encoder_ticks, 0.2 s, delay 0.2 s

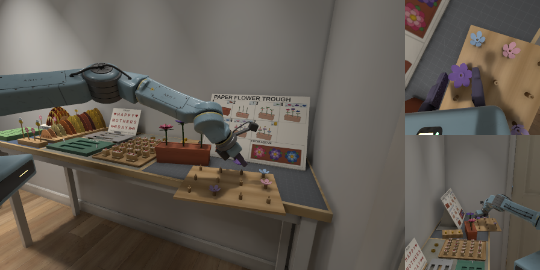R joints -16 78 -58 60 -72 -47 -42, 851 -79 844, 64 -1 -77, -2 -100 0, 46. Torso joints 507. Camera 538 -556 1084, 33 91 -26, 94 -34 2
1870,2933,1386,2727,1225,1508,1570,46,507

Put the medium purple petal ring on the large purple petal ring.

1783,2814,1375,2918,1275,1438,1426,46,508
